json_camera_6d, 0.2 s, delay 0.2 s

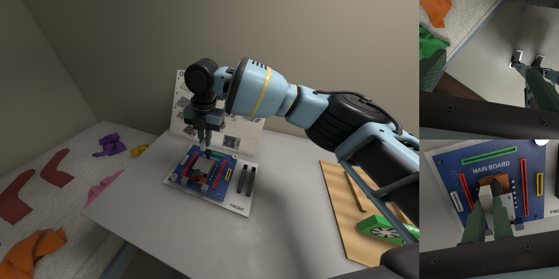R -16 8 469, 0 76 65, 93 24 -29, 12. L -491 221 266, 0 76 65, 99 -11 13, 110. Base. Camera 444, 0 -75 -66
{"right": {"position": [-0.016, 0.008, 0.469], "rotation": [0.376, -0.602, 0.704, 0.927, 0.242, -0.288], "gripper": 0.012}, "left": {"position": [-0.491, 0.221, 0.266], "rotation": [-0.171, -0.644, 0.746, 0.985, -0.114, 0.127], "gripper": 0.110}, "base": [0.000, 0.000, 0.000]}

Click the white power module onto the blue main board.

{"right": {"position": [-0.091, 0.023, 0.490], "rotation": [0.375, -0.605, 0.702, 0.927, 0.245, -0.285], "gripper": 0.006}, "left": {"position": [-0.491, 0.221, 0.266], "rotation": [-0.171, -0.644, 0.746, 0.985, -0.115, 0.126], "gripper": 0.110}, "base": [0.000, 0.000, 0.000]}
